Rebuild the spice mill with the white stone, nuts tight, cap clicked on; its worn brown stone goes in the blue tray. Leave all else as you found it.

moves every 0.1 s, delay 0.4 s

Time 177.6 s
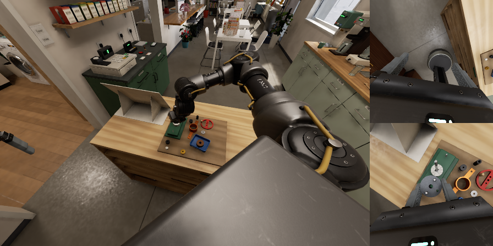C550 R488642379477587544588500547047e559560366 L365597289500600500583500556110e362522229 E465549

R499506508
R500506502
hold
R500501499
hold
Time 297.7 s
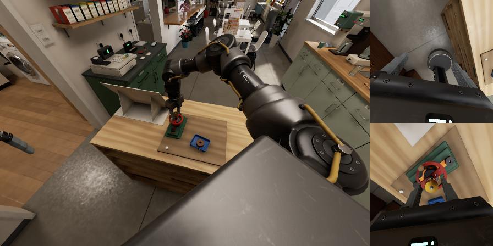C550 R487649390500600500547500588050e534550364 L365597289500600500583500556110e362521229 E465549

R500500500500445500500e500500500
R499500499500444500500
R500499500500449500500
R500500500500467500500
R500500499
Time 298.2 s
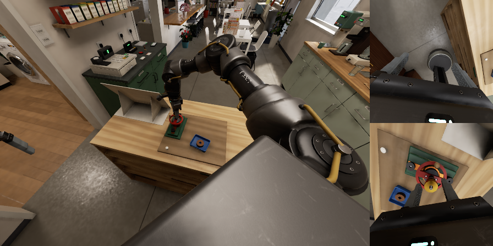C550 R487649390500600500440500580050e534550364 L365597289500600500583500556110e362521229 E465549

hold
R501500500500500500500
hold
hold
R500499500500500500460
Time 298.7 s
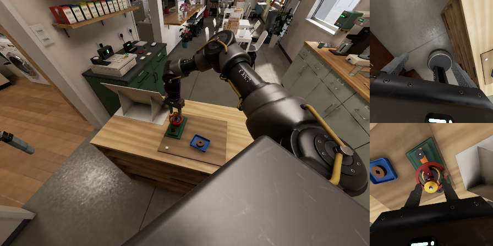C550 R487649390500600500414500551050e533547364 L365597289500600500583500556110e362521229 E465549

R500499500500500500460
R500500500500500500460
R500500500500501500460
R500500500500500500467
R499500500500500500500
R499500500500504500500
R499500500500523500500
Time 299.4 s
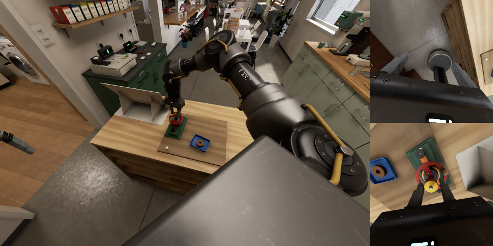C550 R487649390500600500414500551029e533547364 L365597289500600500583500556110e362521229 E465549

R499500500500543500500
R500500500500553500500
R500500500500555500500
R499500500500555500500
R499500500500556500500
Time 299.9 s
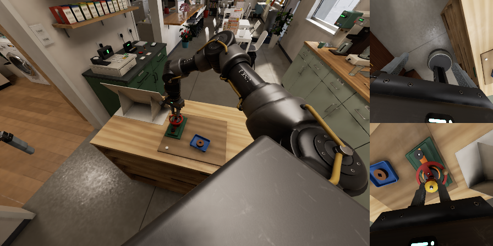C550 R487649390500600500434500575029e534549364 L365597289500600500583500556110e362521229 E465549

R499500500500555500500
R499500500500556500500
R499500500500555500500e501505500
R499500500500555500500e500500501
R499500500500555500500e499498500
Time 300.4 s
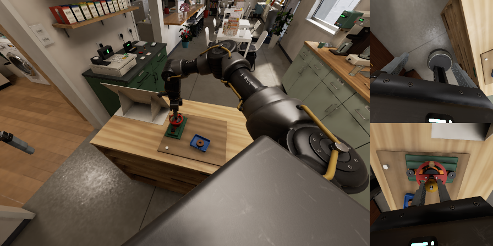C550 R487649390500600500520500598029e537556365 L365597289500600500583500556110e362521229 E465549

R499500500500556500500
R499500500500555500500e500500501
R499500500500555500500e499498500
R499500500500555500500e499497500
R499500500500555500500
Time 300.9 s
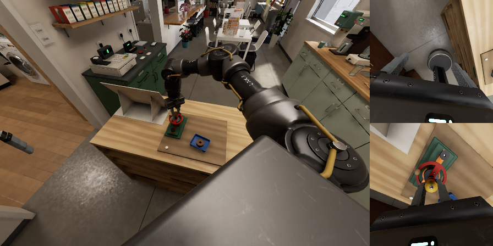C550 R487649390500600500594500534029e537558365 L365597289500600500583500556110e362521229 E465549

R499500500500555500500e500500501
R499500500500555500500
R499500500500556500500e500500500
R499500500500556500500e499496501
R499500500500555500500
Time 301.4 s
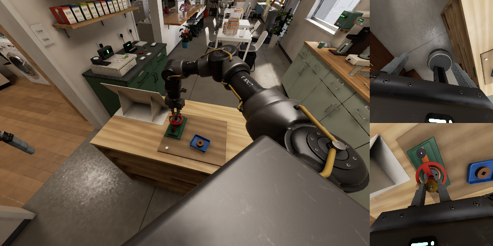C550 R487649390500600500571500430029e537558365 L365597289500600500583500556110e362521229 E465549

R499500500500555500500e500501500
R499500500500555500500e499498500
R499500500500555500500e498496500
R499500500500556500500
R499500500500555500500
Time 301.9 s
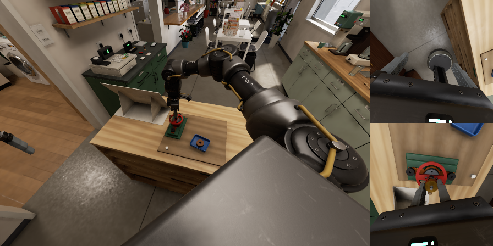C550 R487649390500600500487500401029e538558365 L365597289500600500583500556110e362521229 E465549

R499500500500555500500e501507500
R499500500500551500500
R499500500500533500500
hold
R499500500500502500500
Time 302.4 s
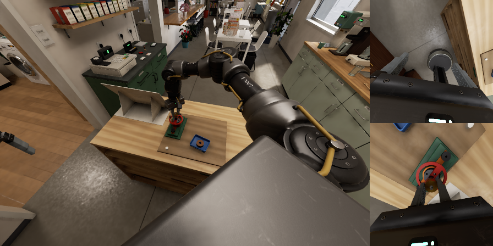C550 R487650390500600500409500459029e538560365 L365598289500600500583500556110e362522229 E465549

hold
hold
R499500500500499500521
hold
hold
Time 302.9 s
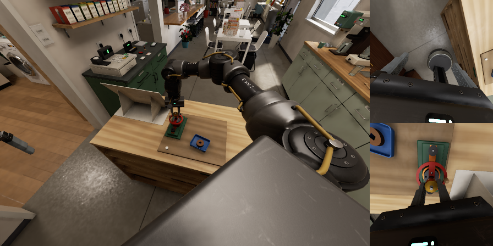C550 R487649390500600500400500498029e538561365 L365597289500600500583500556110e362521229 E465549

R500500500
hold
hold
R501500500500496500500
R500500500500477500500
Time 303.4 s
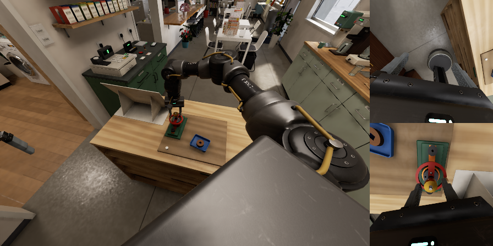C550 R487649390500600500400500497050e538561365 L365597289500600500583500556110e363521229 E465549

R500500500500457500500
R500499499500447500500
R500500499500445500500e498488501
R500500500500445500500
R500500500500444500500
R501499500500445500500
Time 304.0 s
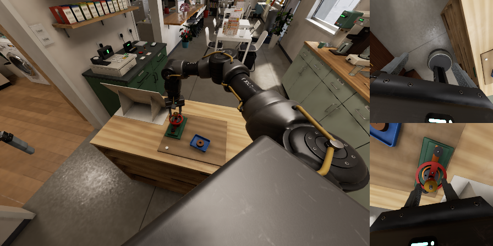C550 R487649390500600500410500456050e538559365 L365597289500600500583500556110e362521229 E465549

R501500500500445500500e494487498
R500499500500444500500
R500499499500445500500
R500500500500445500500e497496499
R500500500500444500500e500501500
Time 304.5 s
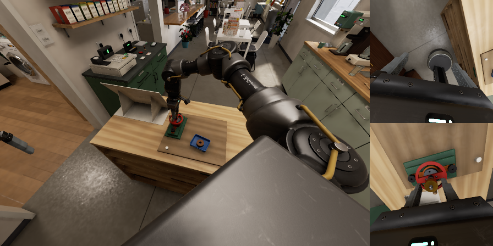C550 R487649390500600500491500400050e536552365 L365597289500600500583500556110e363521229 E465549

R501500500500445500500
R501500501500444500500e500499500
R500499500500445500500e502502501
R500500499500444500500
R500500500500444500500e500500500
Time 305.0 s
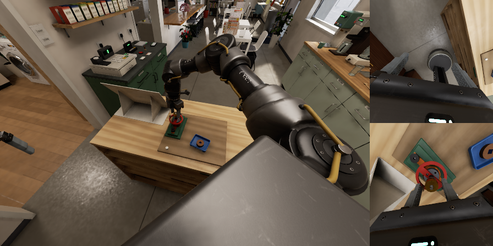C550 R487649390500600500581500441050e534550364 L365597289500600500583500556110e363521229 E465549

R500500500500445500500e503503501
R500500500500445501500
R500500500500445501500e501500500
R500500500500445500500
R500499500500444500500e500500500
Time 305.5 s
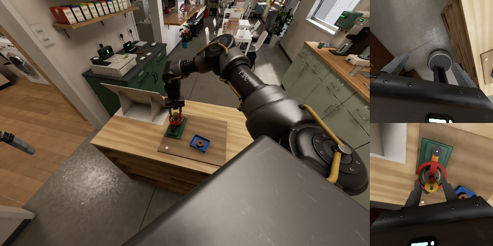C550 R487649390501600500592500539050e535551364 L365597289500600500583500556110e362521229 E465549

R499499500500445500500e502502501
R501501500500445500500
R500500500500444500500e500500500
R500499500500445500500
R501500500500445500500
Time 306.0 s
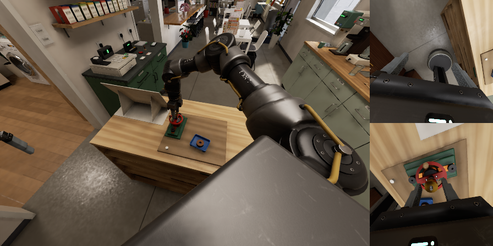C550 R486649390500600500514500599050e535550364 L365597289500600500583500556110e362521229 E465549

R500499500500448500500
R500500499500468500500
R500500500500488500500
hold
R500500500
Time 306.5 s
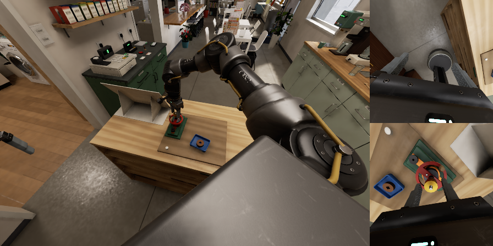C550 R487649390500600500423500564050e533547364 L365597289500600500583500556110e362521229 E465549

R500500500500500500460
R500499499500500500460
R500499499500500500460
R500500500500500500460
hold
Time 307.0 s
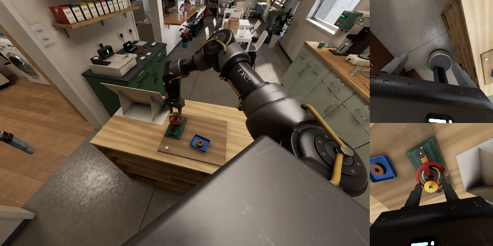C550 R486649390500600500412500548050e532547363 L365597289500600500583500556110e362521229 E465549

hold
R500500501500504500500
R500500501500523500500
R500500501500544500500
R500500501500554500500
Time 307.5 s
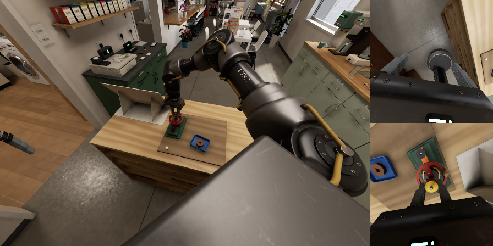C550 R487649390500600500412500548031e532547364 L365597289500600500583500556110e362521229 E465549

R500500500500555500500
R500500500500555500500
R500500500500555500500
R500500500500555500500
R500500500500556500500
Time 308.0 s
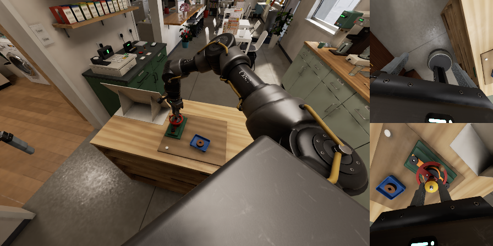C550 R487649390500600500458500591031e535551365 L365597289500600500583500556110e362521229 E465549

R500500500500556500500e503509500
R500500500500556500500e501502500
R500500500500555500500
R500500500500555500500e500500501
R500500500500555500500e499496500
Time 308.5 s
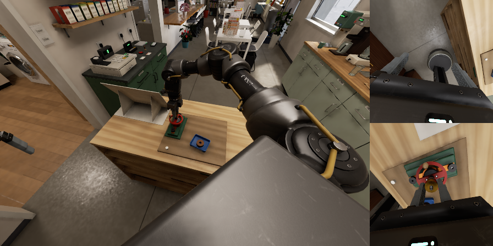C550 R487649390500600500556500583031e537557365 L365597289500600500583500556110e362521229 E465549

R500500500500556499500
R499500500500556500500e500501501
R499500500500555500500e499498500
R499500500500556500500e499498499
R499500500500556500500
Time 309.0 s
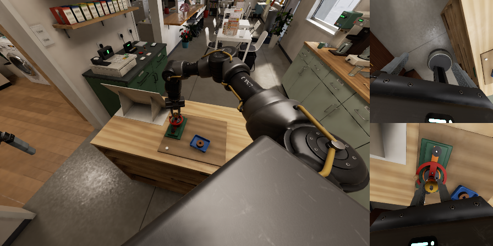C550 R487651390500600500600500496031e537559365 L365598289500600500583500556110e362522229 E465549

R499500500500555500500e499499500
R499500500500555500500
R499500500500555500500e499498501
R499500500500556500500
R499500500500556500500e499500501
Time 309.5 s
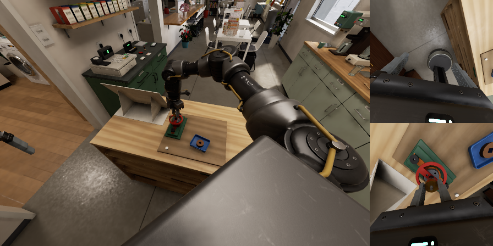C550 R487650390500600500548500412031e537558365 L365597289500600500583500556110e362521229 E465549

R499500500500556501500e501498501
R499500500500555500500e499499501
R499500500500555500500
R499500501500555500500
R499500501500552500500e501508500
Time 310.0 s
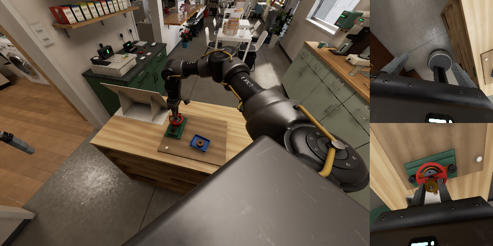C550 R487650390500600500441500419031e537558365 L365598289500600500583500556110e362521229 E465549

R499500501501533501500
R499500501501512501500
R499500501500502500500
hold
hold
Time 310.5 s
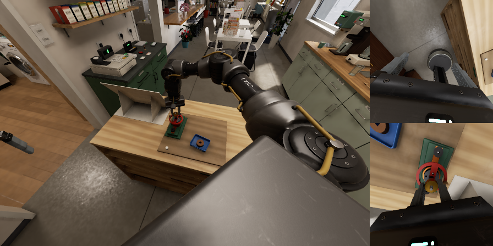C550 R487649390500600499400500492031e538561365 L365597289500600500583500556110e362521229 E465549

R499500501500500500519
hold
hold
hold
hold
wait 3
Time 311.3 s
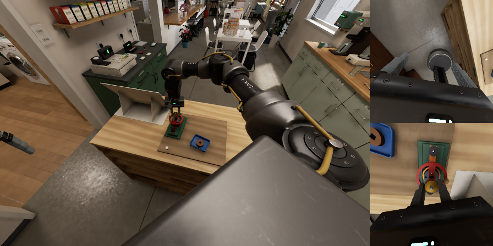C550 R487650390500600500400500497031e538561365 L365597289500600500583500556110e362521229 E465549

R501500499500496500500
R501500499500477500500
R500499500500456500500
R500499500500447500500e497488501
R500500500500445500500
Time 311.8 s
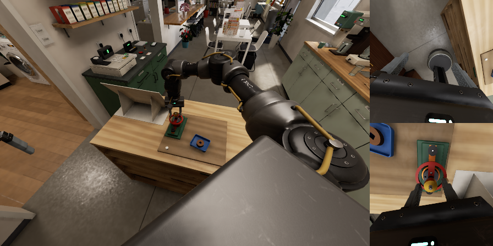C550 R487650390500600500400500495050e538561365 L365597289500600500583500556110e363521229 E465549

R500500500500444500500
R500500499500444500500
R501500500500444501500e498486499
R501500500500444500500
R500499500500444500500
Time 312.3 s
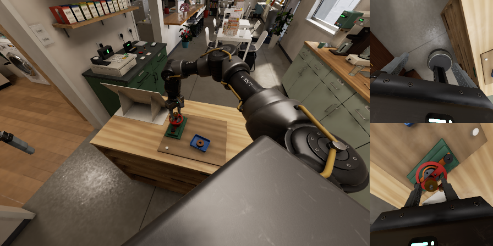C550 R487650390500600500444500417050e536556365 L365597289500600500583500556110e363521229 E465549

R499499499500444500500e497495499
R500500500500445500500
R500500501500446500500e499500500
R500499500500445500500e503501501
R501500500500445500500
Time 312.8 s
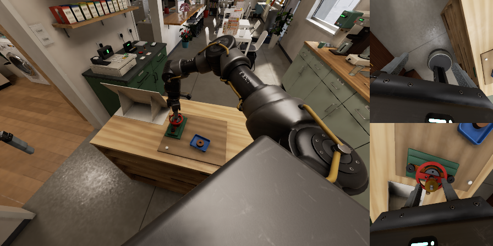C550 R487649390500600500552500415050e535550364 L365597289500600500583500556110e363521229 E465549

R500500500500445500500e500499500
R500499500500445500500
R501500500500444500500e503501501
R500500500500444500500e503504501
R500501500500445500500
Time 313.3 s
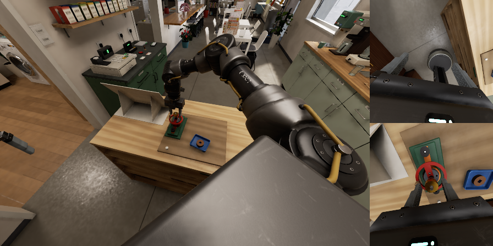C550 R486649390500600500599500489050e534550364 L365597289500600500583500556110e362521229 E465549

R500500500500444500500e500500500
R500499500500445500500e503501501
R501500500500445500500
R500500500500445500500e500500500
R500499500500444500500
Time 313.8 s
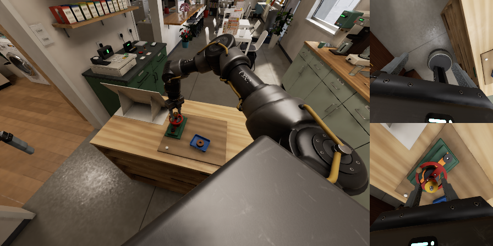C550 R486649390500600500560500580050e534550364 L365597289500600500583500556110e362521229 E465549

R500500500500445500500e500501500
R500499500500445500500e500501500
R501501499499445500500e500500500
R500500500500448500500
R500500500500467500500
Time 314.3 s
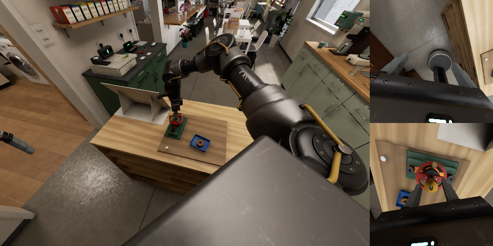C550 R486649390500600500463500593050e534550364 L365597289500600500583500556110e363521229 E465549

R500499499500488500500
hold
R500500500
R500500500500501500460
R500500500500500500460
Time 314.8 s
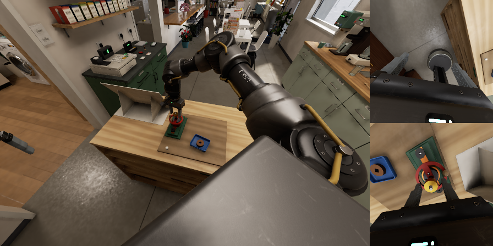C550 R487649390500600500412500547050e534548364 L365597289500600500583500556110e363521229 E465549

R500500500500500500460
R500500500500500500462
hold
hold
R499500500500504500500
R499500500500523500500
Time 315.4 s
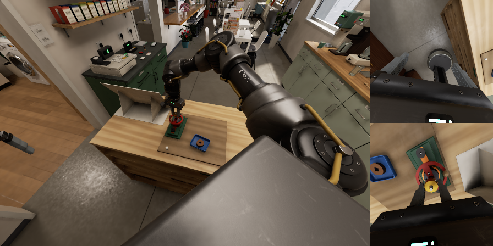C550 R487650390500600500412500547031e534548364 L365597289500600500583500556110e362521229 E465549

R499500500500544500500
R499500500500554500500
R499500500500556500500
R499500500500556501500
R499500500500556501500
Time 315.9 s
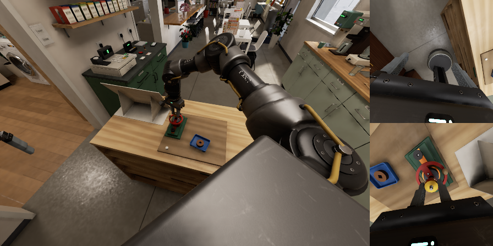C550 R487650390501600500439500579031e534550364 L365597289500600500583500556110e362521229 E465549

R499500500500557500500
R499500500500557500500e501506501
R499500500500556500500
R499500500500556500500e500501501
R499500500500556500500e500499499
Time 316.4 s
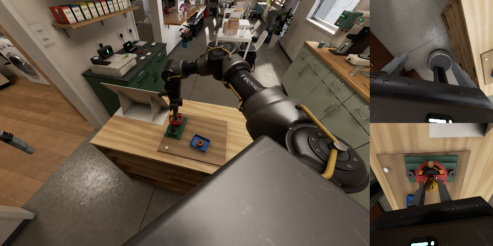C550 R487650390500600500527500596031e537557365 L365597289500600500583500556110e362521229 E465549

R499500501500556500500e499498501
R499500501500556500500
R499500501501556500500e500499501
R499500501500556500500
R500500501500556500500e500498500
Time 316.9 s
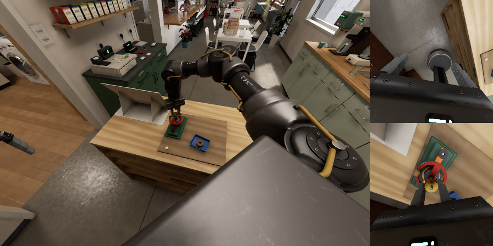C550 R487650390500600500599500516031e537557365 L365597289500600500583500556110e362521229 E465549

R500500501500556500500
R500500501500556500500e500499501
R500500500500556500500e500497500
R500500500500555500500e499499501
R500500500500556500500e499501500 Le499503499
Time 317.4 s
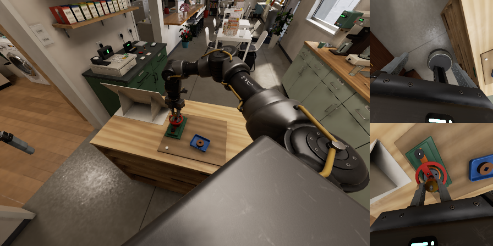C550 R487649390500600500572500431031e537558365 L365597289500600500583500556110e362521229 E465549

R500500500500556500500e500501501
R500500500500556500500e500499500
R500500500500556500500
R500500500500556500500e500500499
R500500500500555500500
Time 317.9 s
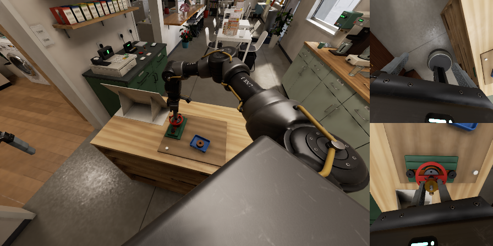C550 R487650390500600500477500403031e537558365 L365598289500600500583500556110e362522229 E465549

R500500500500556500500
R500500500500553500500e501509501
R500500500500533500500
R500500500500512500500
hold
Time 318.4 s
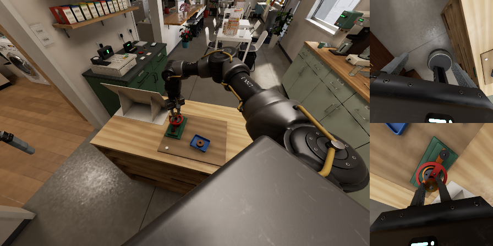C550 R487650390500600500405500470031e538560365 L365597289500600500583500556110e362522229 E465549

hold
R500500500500500500519
hold
hold
hold
R500500499500496500500
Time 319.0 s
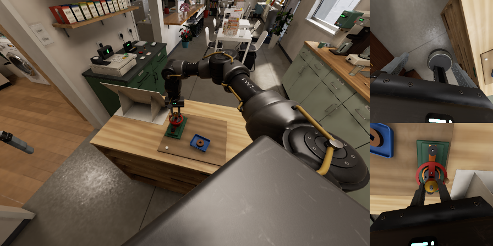C550 R487650390500600500400500499031e538561365 L365597289500600500583500556110e362522229 E465549

R500499499500477500500
R500499500500457500500
R500500500500447500500e497488499
R500500500500445500500
R500499500500444500500
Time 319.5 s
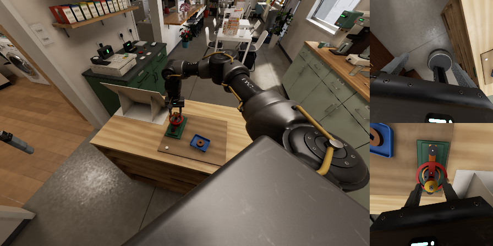C550 R487650390500600500400500492050e538560365 L365597289500600500583500556110e362522229 E465549

R500500500500444500500
R500500500500445500500e494488498
R500500500500444500500
R500499500500444500500
R500499500500445500500
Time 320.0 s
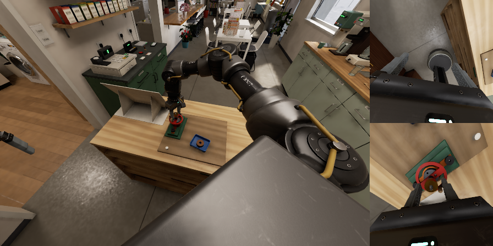C550 R487650390500600500451500413050e537555365 L365597289500600500583500556110e362522229 E465549

R500500499500445500500e500497500
R500500500500445500500e499502500
R501500500500444500500e500501500
R500500500500444500500e500499500
R500500500500445500500e500499500
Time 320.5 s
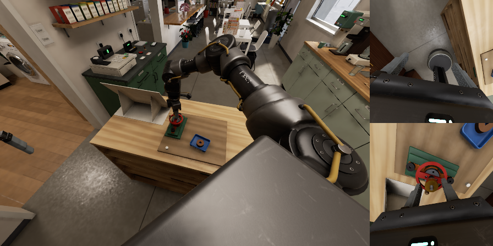C550 R487650390500600500549500413050e534550364 L365597289500600500583500556110e362521229 E465549

R500499500500445500500e502502501
R500500500500445500500
R500500500500445500500e500499500
R500500500500444500500e503502501
R500500500500444501500
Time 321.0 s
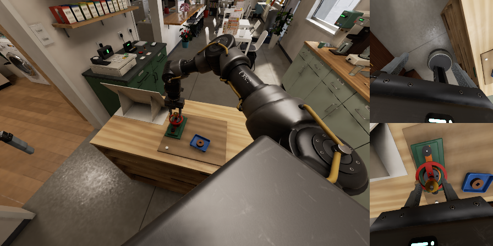C550 R487650390500600500600500498050e534551364 L365597289500600500583500556110e362522229 E465549

R500500500500444501500e501499500
R500500500500444500500e500499500
R501499500500444500500e500501500
R500499500500445500500e500499500
R500500500500444500500e500500500
